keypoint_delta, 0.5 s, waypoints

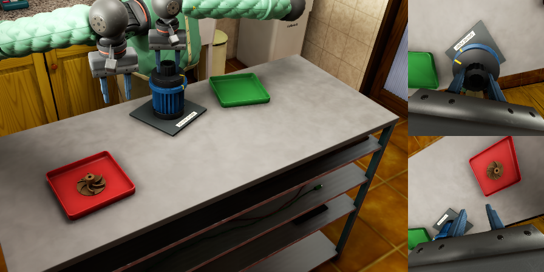R -200 575 880, 0 100 0, -93 0 -37, 44. L -88 632 1137, 0 100 0, -100 0 -7, 45. Camera 1658, 3 62 78, 100 -4 0

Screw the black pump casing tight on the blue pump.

L500500501509499504490499494
